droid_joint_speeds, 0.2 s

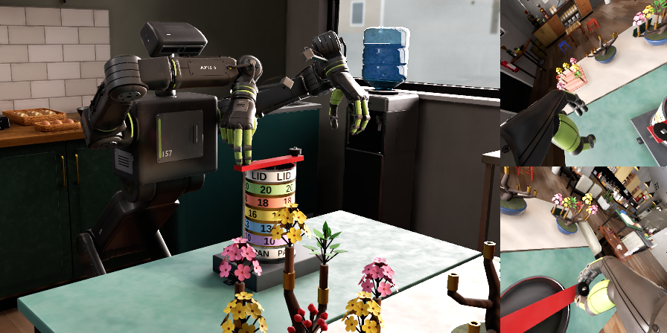R joints 121 15 -98 91 87 -110 117, 491 -77 303, 1 -1 -100, 65 -76 1, 21, tips 14 29 124, 24 63 125, 5 66 126, -10 43 56, -22 42 51. L joints 120 42 -91 86 88 -87 51, 545 211 358, -7 -7 -99, -99 -10 8, 46, tips 15 -16 124, 24 -77 125, 6 -77 125, -10 -40 66, -22 -39 60. Torso joints 310. Base. Camera 1531 -945 587, -74 63 -22, 65 76 1

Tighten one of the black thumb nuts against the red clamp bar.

[0.04, 0.01, -0.04, 0.02, 0.05, 0.05, 0.02, 0.94, -0.012, -0.026, 0.016, 0.001, 0.009, 0.004, 0.002, 0.016, 0.008, 0.000, 0.000, 0.000, 0.000, 0.000, 0.000, 0.00, 0.00, 0.00, 0.01, 0.00, 0.00, 0.00, 0.52, 0.000, 0.000, 0.000, 0.000, 0.000, 0.000, 0.000, 0.000, 0.000, 0.000, 0.000, 0.000, 0.000, 0.000, 0.000, 0.003, 0.000, 0.000, 0.00]
